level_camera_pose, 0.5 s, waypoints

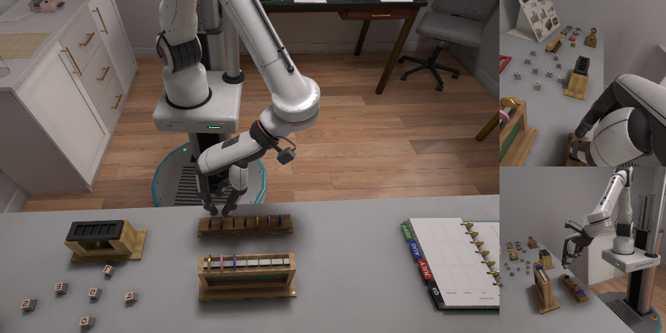R -70 547 319, -9 93 -35, -99 -6 10, 0, tips 21 52 177, 23 81 178, 9 62 105, -14 57 93, -31 57 83. Camera 657, 0 78 63, 100 0 0
R483637330491593465401494510000t500500500i500500500m500500500r500500500l500500500

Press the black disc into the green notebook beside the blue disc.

R482648333491594466401494510000t500499500m500500499r500500501l500499501
